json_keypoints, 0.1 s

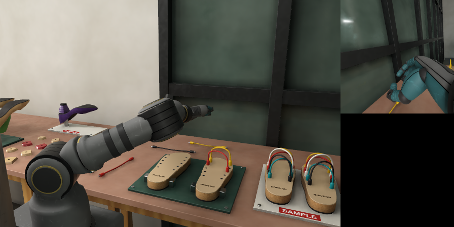R 667 -166 167, 88 9 -46, 24 -93 28, 10, tips 14 23 91, 14 56 92, 5 37 63. Base. Camera -372 -467 454, 89 38 -26, 39 -92 -1
{"arm": {"points": [560.5, -177.4, 222.2, 662.8, -152.3, 162.8, 670.3, -180.5, 171.5], "thumb": [14.1, 23.0, 90.5], "index": [14.5, 55.5, 91.5], "middle": [5.4, 36.6, 62.5]}, "base": [0.0, 0.0, 0.000]}

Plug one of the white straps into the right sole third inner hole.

{"arm": {"points": [577.6, -108.6, 208.2, 682.7, -83.6, 153.6, 688.5, -113.4, 160.1], "thumb": [14.1, 22.7, 90.6], "index": [14.2, 55.3, 91.4], "middle": [5.5, 36.6, 62.5]}, "base": [0.0, -0.1, 0.000]}
